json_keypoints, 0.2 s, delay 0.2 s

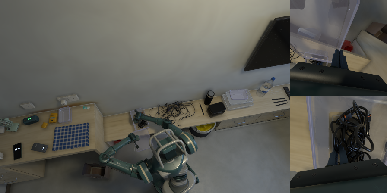R 597 -7 31, 17 4 -98, 3 -100 -4, 8. L 375 146 192, 14 -4 -99, 24 97 0, 1. Base. Camera -224 236 1998, 46 -21 -86, -51 -86 -7
{"right": {"points": [576.3, -12.1, 148.7, 596.6, 7.2, 31.2, 597.4, -21.1, 30.1]}, "left": {"points": [357.4, 150.7, 310.9, 377.3, 156.4, 192.2, 372.1, 135.8, 192.2]}, "base": [0.0, 0.0, 0.000]}

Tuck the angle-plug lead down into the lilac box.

{"right": {"points": [561.6, -8.1, 144.3, 580.6, 8.8, 26.4, 581.3, -16.3, 25.5]}, "left": {"points": [357.7, 150.8, 310.8, 377.4, 155.9, 192.1, 372.4, 136.2, 192.1]}, "base": [0.1, 0.0, 0.000]}
